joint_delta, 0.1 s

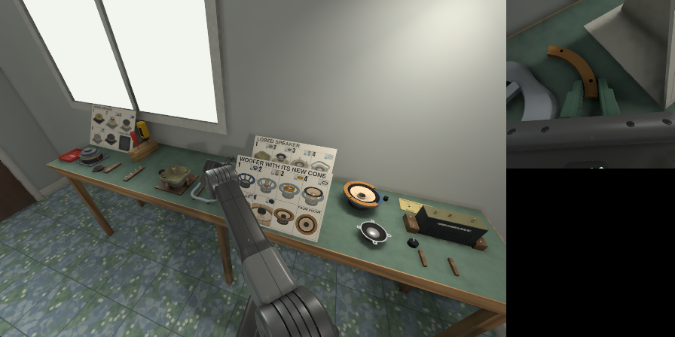R joints -45 91 26 -56 64 -76, 766 417 21, 65 -41 -64, -53 -85 0, 21. Torso joints 500. Base. Camera -85 33 758, 76 27 -59, 34 -94 0

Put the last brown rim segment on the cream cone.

R500500500500500500488 B500500500
